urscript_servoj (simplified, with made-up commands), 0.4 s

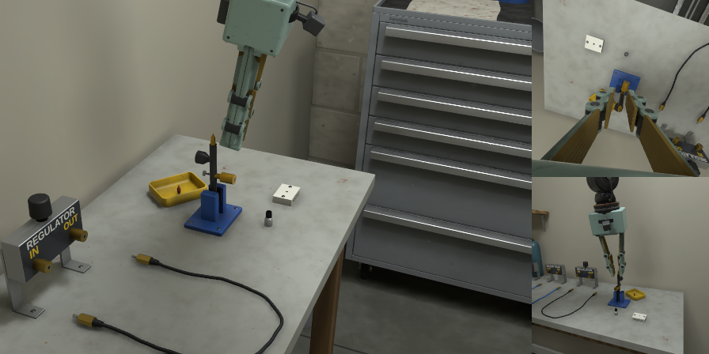R joints 30 39 108 13 22 -51, 744 -378 175, 22 -3 -97, -16 99 -7, 24. Torso joints 164. Camera 373 479 606, 30 -82 -48, -93 -36 3
servoj([0.5222, 0.6725, 1.8868, 0.2308, 0.3796, -0.8934])
rq_move(220)
set_torso([0.164])

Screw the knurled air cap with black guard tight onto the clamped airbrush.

servoj([0.5367, 0.7769, 1.8430, 0.0277, 0.4939, -1.1940])
